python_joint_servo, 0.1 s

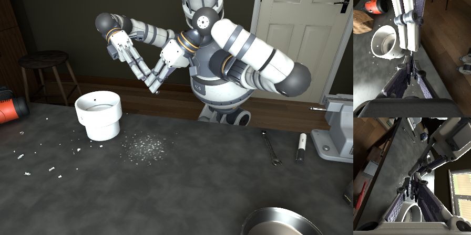R joints 136 15 91 75 -33 -53 67, 430 153 158, -11 86 -49, 29 50 82, 8. L joints 154 66 90 113 -67 -79 -23, 420 205 140, 47 -40 -79, -88 -32 -36, 5. Torso joints 369. Camera 738 812 460, -46 -70 -54, -84 55 0
right.servo_j([2.377, 0.254, 1.594, 1.310, -0.568, -0.928, 1.162])
right.gripper.move(0.008)
left.servo_j([2.690, 1.150, 1.573, 1.971, -1.170, -1.382, -0.400])
left.gripper.move(0.005)
torso.move(0.369)

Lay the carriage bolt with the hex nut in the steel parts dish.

right.servo_j([2.379, 0.256, 1.591, 1.316, -0.571, -0.923, 1.164])
right.gripper.move(0.030)
left.servo_j([2.691, 1.151, 1.574, 1.971, -1.167, -1.382, -0.403])
left.gripper.move(0.000)
